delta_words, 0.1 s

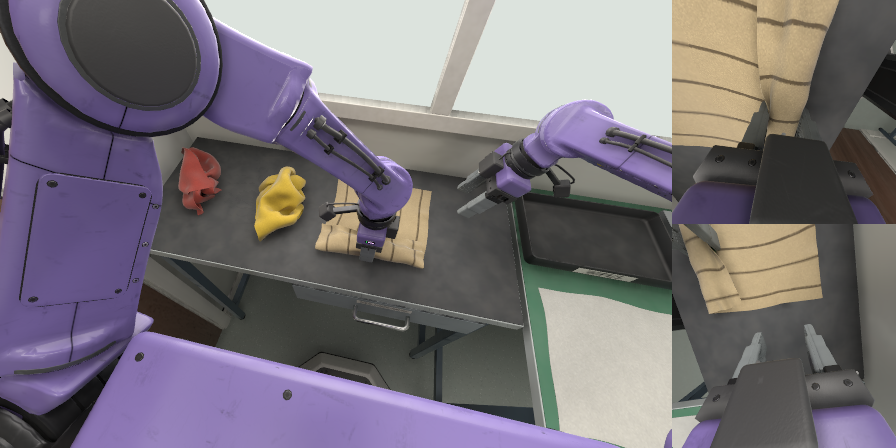R 277 473 357, -36 93 8, 23 0 97, 56. L 71 542 279, 0 100 0, -22 0 -98, 41. Base. Head 12 58. Camera 1359, 0 85 53, 100 0 0

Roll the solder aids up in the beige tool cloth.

R right 0 L right 0 close 1 B500500500
